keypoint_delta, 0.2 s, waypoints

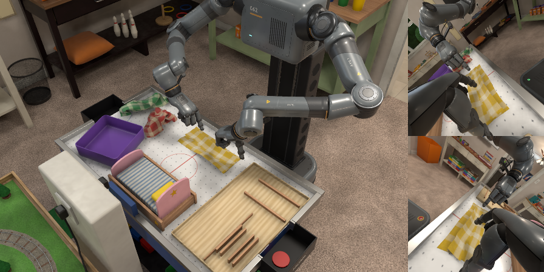R -96 990 1116, 1 100 1, 71 0 -70, 68, tips 17 -13 122, 29 101 125, 6 44 75, -13 40 67. L 54 988 966, 0 100 -1, 71 0 -70, 70, tips 17 12 122, 29 -105 123, 6 -44 75, -13 -40 67. Base. Camera 1070, -3 69 72, 100 4 0

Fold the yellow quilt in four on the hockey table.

R500502500510499490492499508t500514502i499495500m500500500r500500500 L500502500489499511511499488t500487502i498513502m500500500r500501500 B500500500
